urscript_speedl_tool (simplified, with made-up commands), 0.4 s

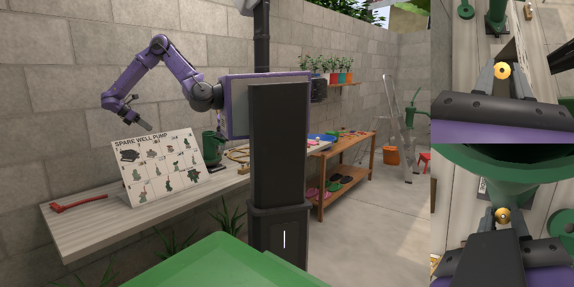R 1 398 1445, -19 90 -39, -90 0 44, 29. L -341 186 1205, 66 67 34, 46 -1 -89, 29. Base. Camera 1282, -1 23 97, 100 5 0

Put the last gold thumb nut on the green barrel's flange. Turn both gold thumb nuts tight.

right: speedl(in_tool([0.000, 0.000, 0.000, 0.00, 0.00, 0.00]), a=5)
right: rq_move(208)
left: speedl(in_tool([-0.008, -0.084, 0.251, -0.38, -0.01, 0.34]), a=5)
left: rq_move(223)
set_base([0.000, 0.000, 0.000])
